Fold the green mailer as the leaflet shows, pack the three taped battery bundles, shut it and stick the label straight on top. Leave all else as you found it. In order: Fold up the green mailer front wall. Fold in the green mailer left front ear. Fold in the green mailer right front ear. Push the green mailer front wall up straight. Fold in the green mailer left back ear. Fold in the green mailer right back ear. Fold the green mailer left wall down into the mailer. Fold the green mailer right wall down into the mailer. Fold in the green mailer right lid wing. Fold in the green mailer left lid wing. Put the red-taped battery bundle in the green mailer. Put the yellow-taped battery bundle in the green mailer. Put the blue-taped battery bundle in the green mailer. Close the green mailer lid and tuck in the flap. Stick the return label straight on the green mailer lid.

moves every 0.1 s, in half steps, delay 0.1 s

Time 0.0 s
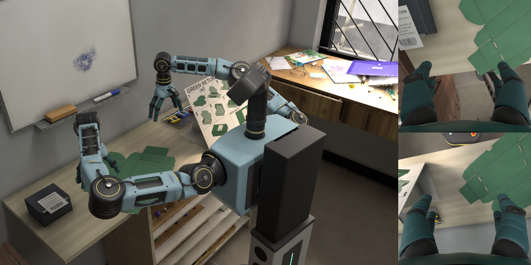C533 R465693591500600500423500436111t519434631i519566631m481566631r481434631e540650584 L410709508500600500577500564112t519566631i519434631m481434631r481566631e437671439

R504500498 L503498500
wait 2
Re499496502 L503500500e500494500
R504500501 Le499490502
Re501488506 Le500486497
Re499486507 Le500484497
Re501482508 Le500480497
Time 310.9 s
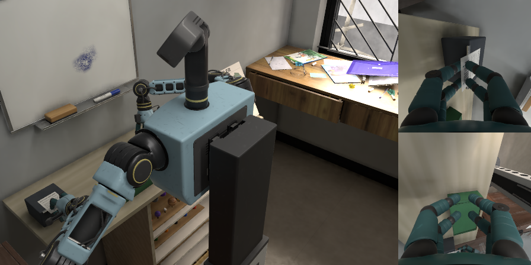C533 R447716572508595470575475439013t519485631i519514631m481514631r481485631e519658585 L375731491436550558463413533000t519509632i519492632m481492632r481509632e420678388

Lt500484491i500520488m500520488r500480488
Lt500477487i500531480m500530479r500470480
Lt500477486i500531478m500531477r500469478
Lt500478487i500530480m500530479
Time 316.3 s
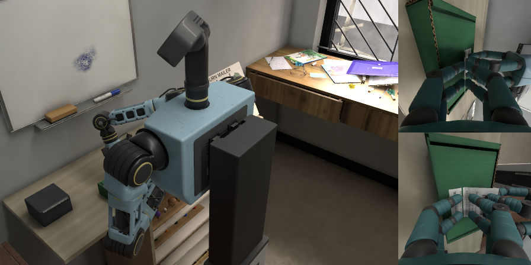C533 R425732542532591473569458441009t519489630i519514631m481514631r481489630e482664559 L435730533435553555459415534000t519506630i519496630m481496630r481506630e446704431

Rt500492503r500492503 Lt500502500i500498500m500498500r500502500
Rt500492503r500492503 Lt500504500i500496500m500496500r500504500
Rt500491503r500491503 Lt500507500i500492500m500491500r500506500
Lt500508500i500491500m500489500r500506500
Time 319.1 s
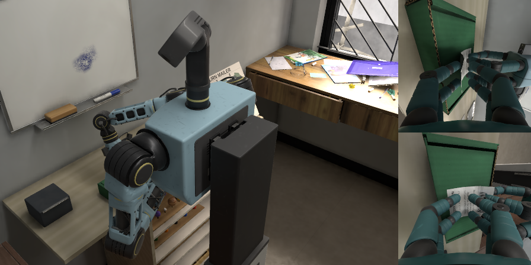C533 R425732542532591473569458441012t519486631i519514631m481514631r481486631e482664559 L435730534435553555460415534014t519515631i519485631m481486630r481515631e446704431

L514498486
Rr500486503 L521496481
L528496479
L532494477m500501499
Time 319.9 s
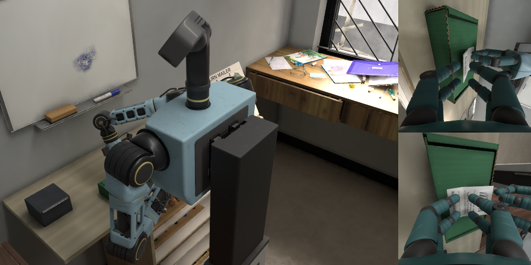C533 R425732542532591473569458441014t518484631i519514631m481514631r481484631e481664559 L441728527436554555459416535014t519515631i519485631m481485631r481515631e448705427

L467456428473498470500
L448466428470500464500
Rt500489503r500488503 L438468430468500463500e481494473
L436470431468500463500
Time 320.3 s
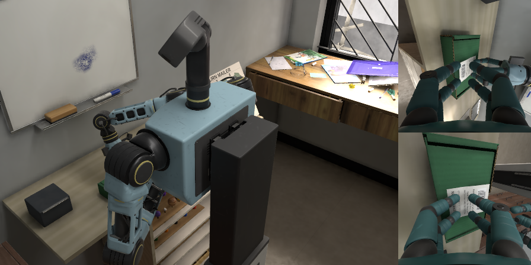C533 R425732542532591473569458441014t518484631i519514631m481514631r481484631e482664559 L438721516445569547447428545014t519515631i519485631m481485631r481515631e446704420

L440472434470500467500i500499500
L456480453478500476500
hold
Rr500488504
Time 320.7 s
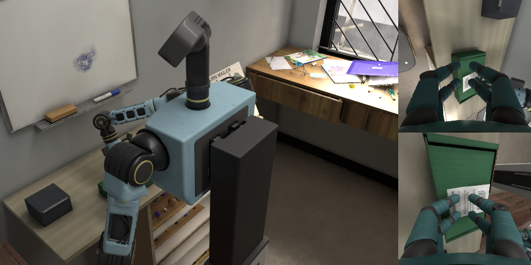C533 R425732542532591473569458441013t518485631i519514631m481514631r481485631e482664559 L429717504460585535436447555014t519515631i519485631m481485631r481515631e443702417

hold
Rt501489504
Rr500488504 L500500500
R503500500
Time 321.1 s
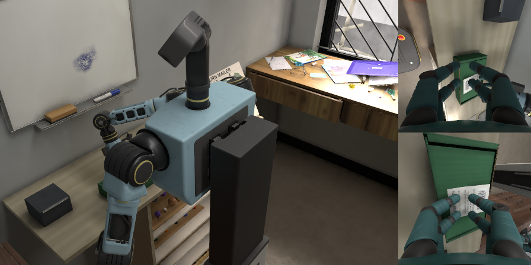C533 R425732542532591473569458441013t518485631i519514631m481514631r481485631e482664559 L428716503462586533434450556015t519515631i519485631m481485631r481515631e443702417

R503478500r500488503
R508468496505500504500t500490503
R519476487513500516500t500493501r500492501
R533488476522500526500t500505498r500505498
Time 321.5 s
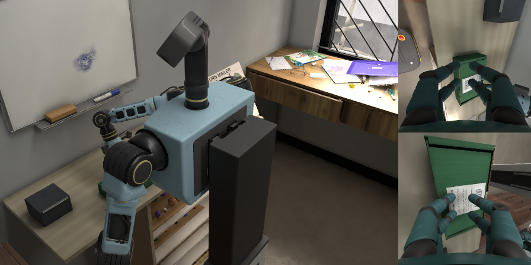C533 R425729542531592474570460441023t519475635i519514631m481514631r481475634e483663561 L427717504462587533434450556015t519515631i519485631m481485631r481515631e443703417

R543500468527500533500t500509497r500510497
R544510466529500534500t500509497r500510497
R540522468527500533500
R530530473519500527500t500503499
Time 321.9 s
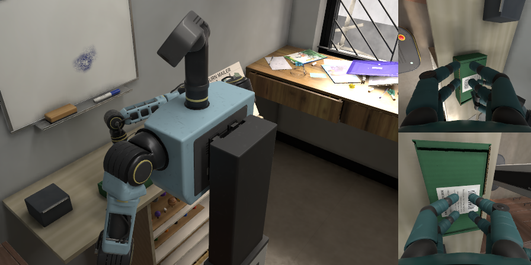C533 R431729537513599490575483436015t519483632i519514631m481514631r481483632e493664570 L428716503462586533434450556015t519515631i519485631m481485631r481515631e443702417

R517534483
R508528491505498507500r500501500
hold
R504500498
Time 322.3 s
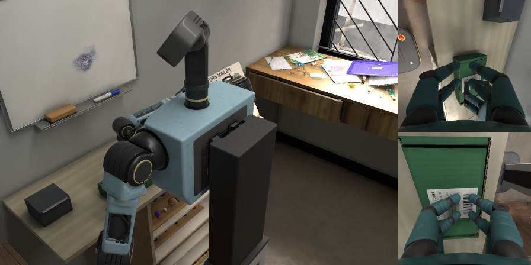C533 R433733535504600497576495435012t519486631i519514631m481514631r481485631e497665573 L427716503462586533434450556015t519515631i519485631m481485631r481515631e443702417

R504480498498500499500
R489470509t499499500
R466470529
R454488540
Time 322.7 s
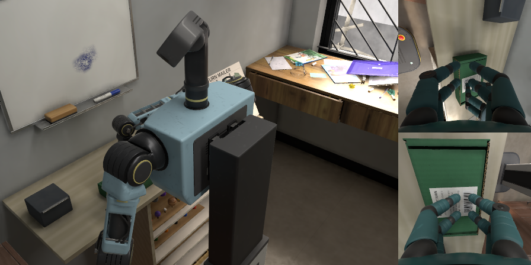C533 R432731536504600497576495436013t519485631i519514631m481514631r481485631e497665573 L427717503462586533434450556015t519515631i519485631m481485631r481515631e443703417

R455512538
R468524526
R483528514
R495522506
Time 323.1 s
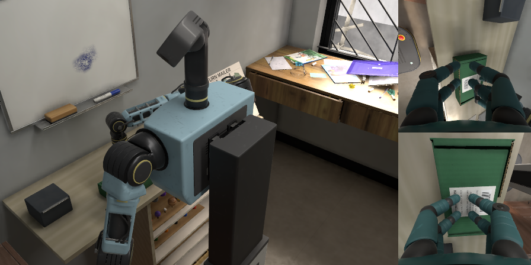C533 R425732542505600496576494436013t518485631i519514631m481514631r481485631e494664571 L427717503462586533434450556015t519515631i519485631m481485631r481515631e443702417

hold
R504500498t501499501
R504480498r500498501
R503470500r500498501
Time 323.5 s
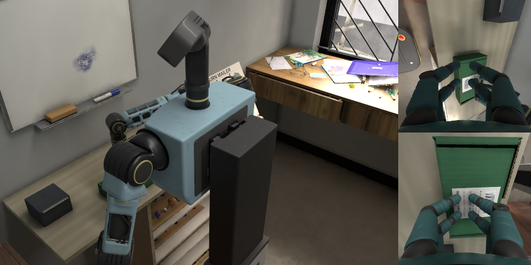C533 R425733542504600497576495436012t518486631i519514631m481514631r481486631e493664570 L428717503462586533434450556015t519515631i519485631m481485631r481515631e443702417

R501472498
R503482497
hold
R503498500
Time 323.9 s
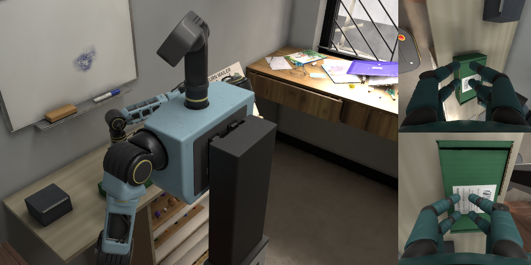C533 R425729542504600496576495436013t519485631i519514631m481514631r481485631e493663571 L427717503462586533434450556015t519515631i519485631m481485631r481515631e443702417

hold
hold
hold
R515462504t500488500i500512500m500512500r500488500 Lt500512501i500488500m500487500r500513501
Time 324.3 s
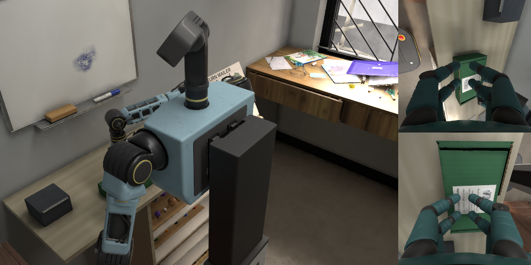C533 R425729542504600496576495436013t519485631i519514631m481514631r481485631e493663571 L427717503462586533434450556015t519515631i519485631m481485631r481515631e443702417

R530428514t500477500i500524500m500524500r500477500 Lt500524501i500476500m500475500r500525501
R558414530t500469500i500534499m500534500r500466499 Lt500532501i500466500m500466500r500534501
R585426545t500474500i500528500 Lt500525499r500527499
R604442556i500518499r500482499
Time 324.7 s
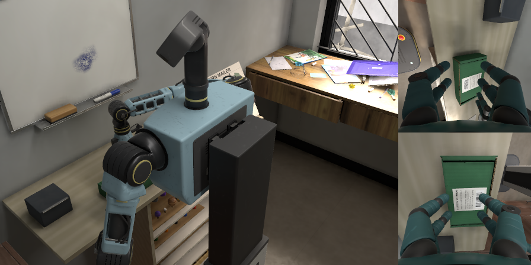C533 R430719545503600497576495436061t519460632i519538632m481538632r481462632e497659576 L427717503462586533434450556064t519541632i519461632m481461632r481539632e443702417

R612448560 Li500493499r500507499
R613452561r500497500
R609456557m500502500
R579468540
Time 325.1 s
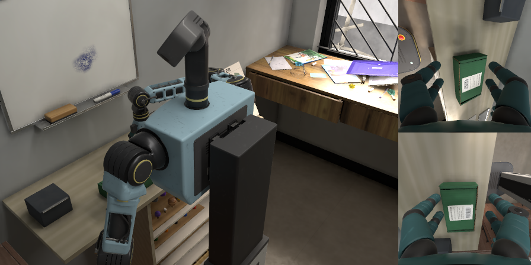C533 R448711555503600497576496436084t519450632i519550631m481549631r481450631e515655585 L428717504462586533434450556084t519550631i519450631m481450631r481550631e443702417

hold
hold
hold
R501498498
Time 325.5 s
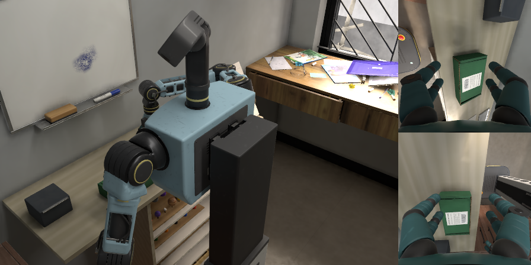C533 R455708559503600496576495436084t519450632i519551631m481550631r481450631e525652587 L428717504462586533434450556084t519550631i519450631m481450631r481550631e443702417

hold
hold
hold
L504498495
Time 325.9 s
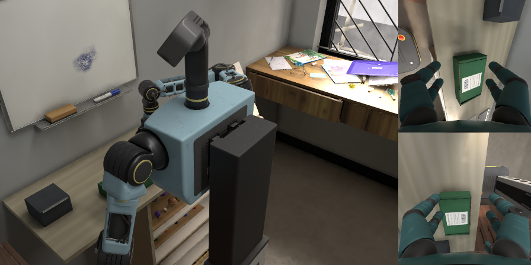C533 R456708559504600496576495436084t519450632i519551631m481550631r481450631e525652587 L428717504462586533434450556084t519550631i519450631m481450631r481550631e443702417

hold
hold
R501498496
hold
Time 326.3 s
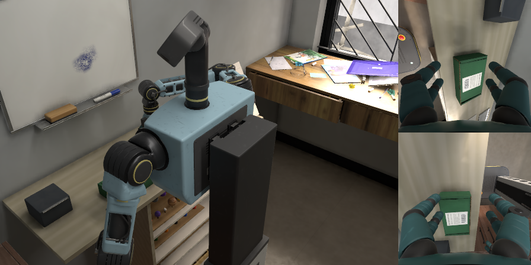C533 R456708559504600496576495436084t519450632i519551631m481550631r481450631e525652587 L428716503462586533434450556084t519550631i519450631m481450631r481550631e443702417

hold
hold
R501500498
hold
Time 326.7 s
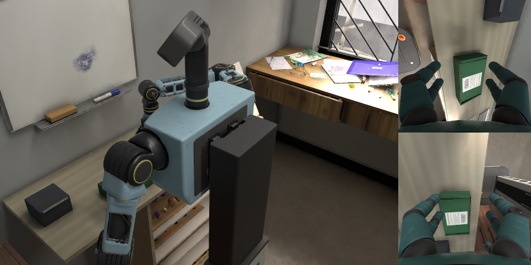C533 R456708558504600496576495436084t519450632i519551631m481550631r481450631e525652587 L428716503462586533434450556084t519550631i519450631m481450631r481550631e443702417

hold
hold
hold
hold
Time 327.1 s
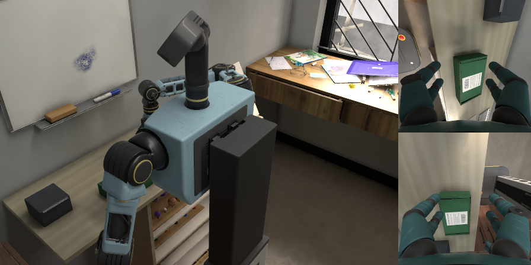C533 R456708558504600496576495436084t519450632i519551631m481550631r481450631e525652587 L428716503462586533434450556084t519550631i519450631m481450631r481550631e443702417

done
